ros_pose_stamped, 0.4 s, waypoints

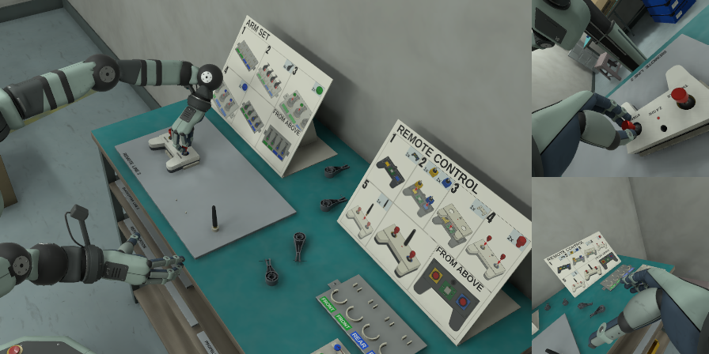R 511 -128 263, 41 82 -40, 86 -50 -13, 81, tips 13 -10 103, 18 89 104, 3 90 105, -11 90 102. L 482 431 63, 0 -1 -100, 65 76 -1, 13, tips 12 -26 105, 20 -51 106, 5 -51 105, -8 -34 52. Base. Camera 715 -875 1099, -1 75 -66, 100 1 0
right_pose: {position: {x: 0.5108, y: -0.1281, z: 0.2635}, orientation: {x: -0.743, y: -0.386, z: -0.444, w: 0.319}}
right_gripper: {position: 0.0806}
right_thumb: {thumb_x: 0.0125, thumb_y: -0.0103, thumb_z: 0.1033}
right_index: {index_x: 0.0178, index_y: 0.0890, index_z: 0.1043}
right_middle: {middle_x: 0.0033, middle_y: 0.0896, middle_z: 0.1053}
right_ring: {ring_x: -0.0106, ring_y: 0.0899, ring_z: 0.1022}
left_pose: {position: {x: 0.4818, y: 0.4311, z: 0.0626}, orientation: {x: -0.346, y: -0.938, z: 0.005, w: 0.001}}
left_gripper: {position: 0.0126}
left_thumb: {thumb_x: 0.0123, thumb_y: -0.0259, thumb_z: 0.1047}
left_index: {index_x: 0.0202, index_y: -0.0509, index_z: 0.1064}
left_middle: {middle_x: 0.0053, middle_y: -0.0511, middle_z: 0.1055}
left_ring: {ring_x: -0.0081, ring_y: -0.0340, ring_z: 0.0525}
base: {forward: 0.0000, left: 0.0000, turn_left: 0.000}

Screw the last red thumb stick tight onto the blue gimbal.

right_pose: {position: {x: 0.5106, y: -0.1278, z: 0.2633}, orientation: {x: -0.743, y: -0.386, z: -0.444, w: 0.319}}
left_pose: {position: {x: 0.4821, y: 0.4325, z: 0.0633}, orientation: {x: -0.075, y: -0.997, z: 0.001, w: 0.002}}
left_gripper: {position: 0.0241}
left_thumb: {thumb_x: 0.0123, thumb_y: -0.0206, thumb_z: 0.1047}
left_index: {index_x: 0.0193, index_y: -0.0588, index_z: 0.1054}
left_middle: {middle_x: 0.0053, middle_y: -0.0580, middle_z: 0.1055}
left_ring: {ring_x: -0.0081, ring_y: -0.0334, ring_z: 0.0532}
